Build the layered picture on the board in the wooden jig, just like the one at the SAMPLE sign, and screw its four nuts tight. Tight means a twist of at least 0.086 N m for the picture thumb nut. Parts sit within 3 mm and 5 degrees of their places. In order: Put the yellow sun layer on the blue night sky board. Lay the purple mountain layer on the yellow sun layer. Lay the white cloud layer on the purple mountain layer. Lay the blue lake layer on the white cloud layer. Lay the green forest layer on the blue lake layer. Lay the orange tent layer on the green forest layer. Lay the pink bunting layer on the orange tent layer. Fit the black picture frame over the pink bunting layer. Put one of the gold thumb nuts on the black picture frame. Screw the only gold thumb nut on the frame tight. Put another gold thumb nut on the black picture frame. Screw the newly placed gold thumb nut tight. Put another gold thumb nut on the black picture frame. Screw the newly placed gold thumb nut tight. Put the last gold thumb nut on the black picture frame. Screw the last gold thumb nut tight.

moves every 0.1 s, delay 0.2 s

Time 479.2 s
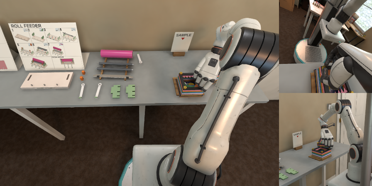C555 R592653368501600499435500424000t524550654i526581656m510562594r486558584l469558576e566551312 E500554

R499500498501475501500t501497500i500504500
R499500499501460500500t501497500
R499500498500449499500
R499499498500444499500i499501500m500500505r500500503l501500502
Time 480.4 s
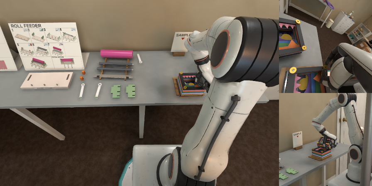C555 R594653366499600499597501474006t525547654i525587656m509561605r486558592l469557582e544533285 E500554

R502498500502452500500t500504499i501496499m500500499r500500499l501498501
R501498500502456500500t499503500i500496500m500500501r500500501l501499502
R501499500502465499500t499504501i500496501
R502499500502475499500t500499500i499500500
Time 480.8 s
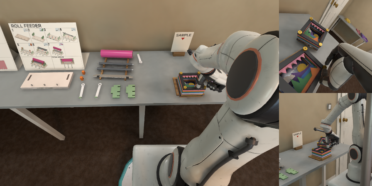C555 R595653367499600499589502546002t525549654i526584656m509561604r486557593l470555584e541529268 E500554

R501498500501488500500t501501499i501498498m500501498r500500498l500500498
R501499500501500500500m500500497r500500496l500500497
R500499500501513500500t500504499i500496499m500500496r500500496l501501497
R498500499501525500500t500503500m500500497r500501497l501501497
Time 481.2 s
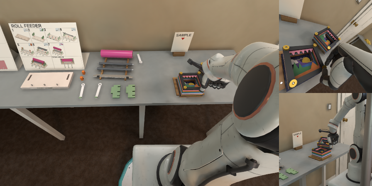C555 R595653367500600499577501563001t525550654i526583655m509562603r486557592l470556583e541529265 E500554

R498500499500536500500i500498500m500500497
R498501499499544500500
R497501499499548500500t501503499i501497499m500500499r499500499
R497501500499550500500
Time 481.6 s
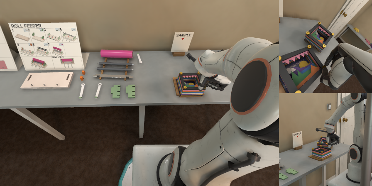C555 R595653366499600501598500517000t524550654i526582656m509562600r486558589l470557580e542530273 E500554

R497502501498552501500t501504498i500497499
R497502501498556501500t501505498m500500499r500500499l500500499
R498502501498556501500i500496499r500501498
R498502502499558502500t502506498m500501498l500500498
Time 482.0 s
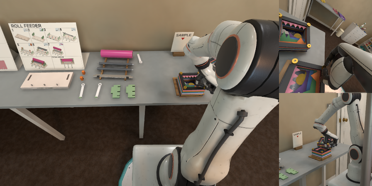C555 R594653366500600502587500450000t524551654i526581656m509562599r486558588l470557580e546536294 E500554

R499502502499558502500i501495498m500501498r500501498
R499502502499556502500t501507497i501494498m500500497r500501498
R500503501500557502500t501508496i501493497m500500497r500501498l501501498
R500503501501556502500t501507497i501494497
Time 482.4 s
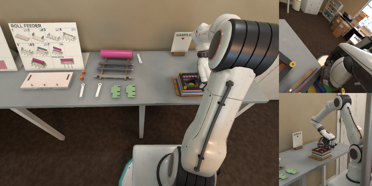C555 R592653367501600500506500400000t524551655i526581656m509563596r486559586l469557578e555546311 E500554

R500503500501550502500t501503499i501498499m500500501r500499500l501500500
R500502500501542502500t501500500i500501500m500500502r500499501l500499501
R500502499500525501500t501499500i500502500
R500502498501509501500t500498500i499503500
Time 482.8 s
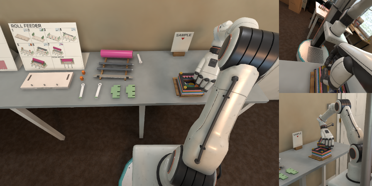C555 R592653368501600500435500424000t524550654i526581656m509562596r486558585l469557577e565551312 E500554

R499501499t500497500i499503500
Rt500496501i499503501
hold
Rt500499500m500500502r500500502l500500502
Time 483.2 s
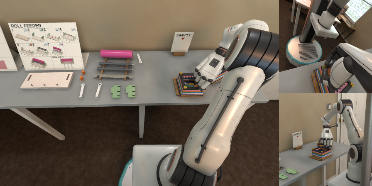C555 R592653368500600500429500429004t524548654i525584656m509563596r486558586l469557577e566551311 E500554

Ri500501500m500499504r500500503
R499498498m500498505r500498504l500500504
Rm499499505r500498504l501500502
R500499499r500500503l501500502
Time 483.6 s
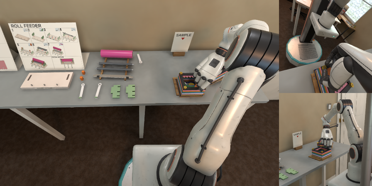C555 R592653368500600500429500429006t524546654i525586657m509561601r486557589l469556581e566550311 E500554

Rm500501503r500500503l501500502
hold
R500499499500492500500m500501502r500500502l500499502
R500499499500476500500
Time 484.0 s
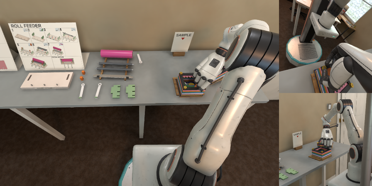C555 R592653368500600500429500429007t524546654i525587657m509561604r486557593l470556583e566550311 E500554

R500498498500461500500l501499501
R499498498500450499500
R499499498500444499500
R499499498499442499500
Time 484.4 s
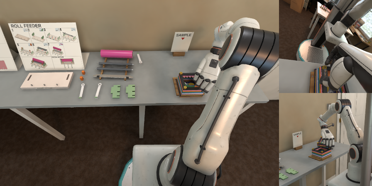C555 R593653367499600502486501401007t524546654i525587657m509562605r486557594l470555584e560549312 E500554

R500498497499442498500
R500498497500444498500
R501498498500443499500
R501498498500442499500
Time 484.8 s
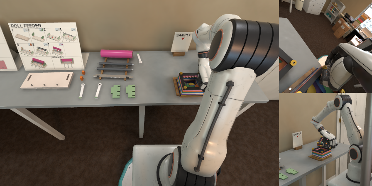C555 R593653366499600501559501419007t524546654i525587657m509562605r486557594l470555584e549540301 E500554

R501498498501444499500
R501498498501448499500
R502498499501451499500
R502499500502451499500t501503499i501497499m500500499r500500499l500500499
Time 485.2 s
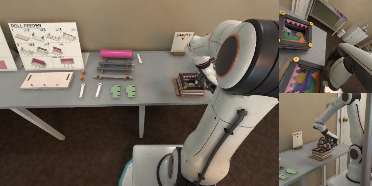C555 R594653366499600499600501491007t524546654i525587657m509562605r486557594l470555584e543531281 E500554

R501499500502455499500t500503500i500497500m500500501r499500500l500500501
R501499499502463500500t500504500i500495500m500500501l500500501
R502498500502473500500t500503501
R501498501502487500500t500503501i499500500
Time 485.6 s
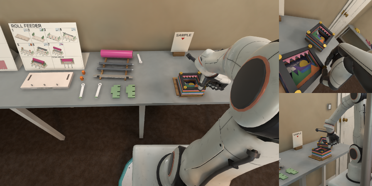C555 R595653367499600499581501559001t524550654i525583657m509561605r485557594l470555585e541529266 E500554

R500499500501499500500t501501499i501497499m500500499l500500499
R500499499501511500500t501502498i501497498m500500497r500501497l501501497
R499500499501523500500t501503498i501495498m500500496r500501496
R498500499500534500500m500500496l501501497
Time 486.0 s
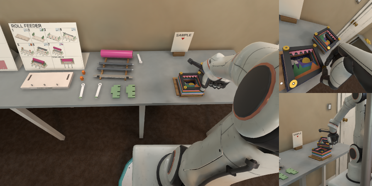C555 R595653367499600500583501555000t525550654i526581656m509561603r485557592l470556583e541529265 E500554

R498500499499543500500r500501497l500500498
R497501499499547500500t500504499i500496499m500500497r500501497l500500498
R497501500499550500500t500505498i500495498m500501497r500501497l500500498
R497501500498552500500t501506498i501495498m500501497r500501497l501501498
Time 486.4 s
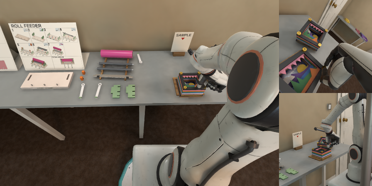C555 R594653366500600502600500492000t524550655i526581656m509562599r486558588l469557580e543530276 E500554

R497501501498554501500t501507497i501494497m500500497r500501497l501501498
R497501501499555501500t501508496i501493497m500500497r500501497l501501497
R498502501499554502500t501509496i501492497m500500497r500501497
R498502502499555502500t502509496m500501496r500501496l500501497
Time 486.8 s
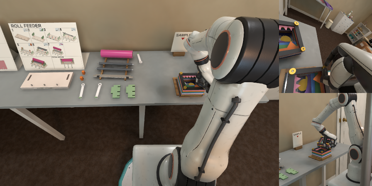C555 R593653366501600501562500421000t524550655i526581656m509562595r486559585l470558577e547538298 E500554

R499502502499555502500t502508496m500501496l500501497
R499502502500554502500t502507497i501493497m500501497r499501497
R500502501501553502500t502505498i501495498
R500502501501549502500t501502499i500498499m500500501r500500501l500500501
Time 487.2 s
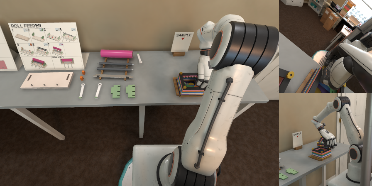C555 R593653367501600500494500400001t522550655i526581657m509563591r486560581l469559574e557547311 E500554

R500502500500539502500t502500500i500501500
R500502499500523502500t502498500i500502500
R500501499501507501500t501497500i499503500
Rt501497500i500503500
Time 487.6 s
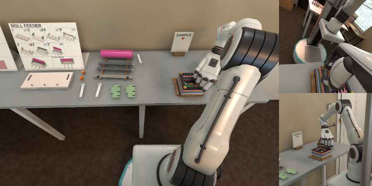C555 R592653368500600499440499420002t523549654i526581656m509563592r486560582l469559575e565551313 E500554

Rt500496500i499504500
Rt500498500i499504500m500499503r500499502l501499501
R500499499501491501500t501500500m500499507l500500503
R501499499500477500500i500501500m500499510r500499503l501498506
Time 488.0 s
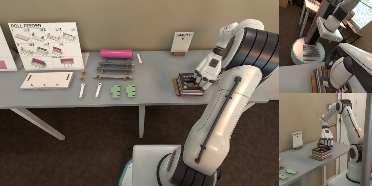C555 R592653368500600500440500420008t523545654i525586656m509563592r486560583l469559575e565551312 E500554

R500499499500465500500m499500508r500499503l500499504
R499499498500457500500m499500503l500499503
R499499497500453499500m500500503r500500503l500500502
R499499498500452499500m500500503r500500503l501500502
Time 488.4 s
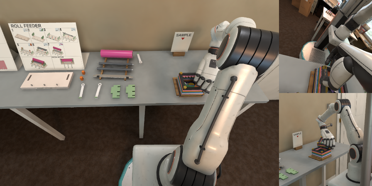C555 R593653367499600501483500401007t524546654i525587656m509562602r486558587l469557580e559549312 E500554

R500499498500452499500r500500503l501500502
R501498498500452498500r500499505l501498503
R501498498500457498500t500502500i500499500
R501499498500462499500t501506498i501495498m500500498r499500500l501500499
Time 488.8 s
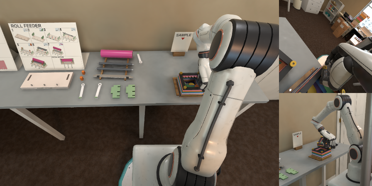C555 R593653366499600501554501416007t524546654i525587656m509562605r486558591l469556583e549541303 E500554

R500500498500474499500t500505500i500495500m500500501r500500501l501500500
R500499498500489499500t500499500m500500501r500500501l500500501
Ri500497501
Rt500502499i500498499l500500499
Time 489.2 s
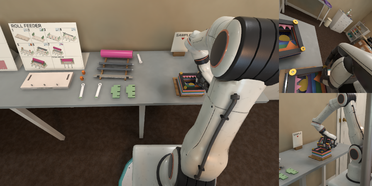C555 R594653366499600500582500443002t524549654i525583657m509561605r486557593l470555585e546536294 E500554

Rt501505499i501497498m500500498r500500498l501500498
Rt501505499i501496498m500500496r500500496l501501497
R500500499500506500500t500504499i500498499l500501497
R500500499500516500500r500501498
R499500500500526500500m500500499
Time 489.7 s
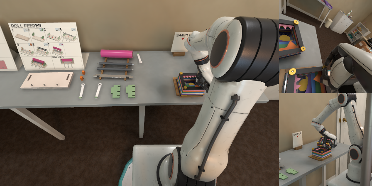C555 R594653366500600500580500440000t524550654i526581656m509562601r486557590l470556581e546536295 E500554

R499501500500534500500
R499501500500537501500r500500499
R499502501500536501500
R500502500500531501500
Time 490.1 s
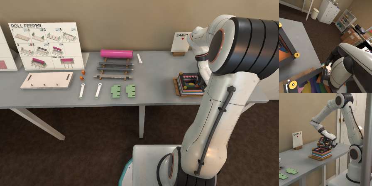C555 R593653366500600500544500410000t523550654i526581655m509562601r486558589l469556581e550542305 E500554

R500501500500523501500i500498500
R500501500500514501500t501501500i500499500
Rt500499500i500500499
Ri500501500
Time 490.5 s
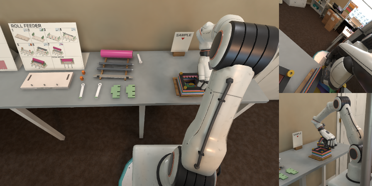C555 R593653367500600500510500400000t523550654i526581655m509562601r486558589l469556581e555546310 E500554

R500501499t500498500i500502500
Rt500497500i499503500
hold
hold
